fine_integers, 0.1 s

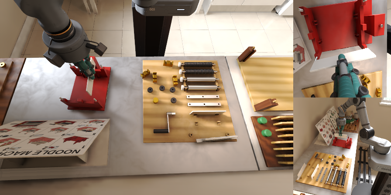R 477 -273 170, -1 0 -100, -86 -50 1, 10. Base. Camera 765 -77 632, -37 3 -93, 3 100 2
47656,-27293,17001,27150,-15614,-157,1034,0,0,0

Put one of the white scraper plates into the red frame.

47124,-28965,13576,26678,-16347,-100,677,-1,0,0
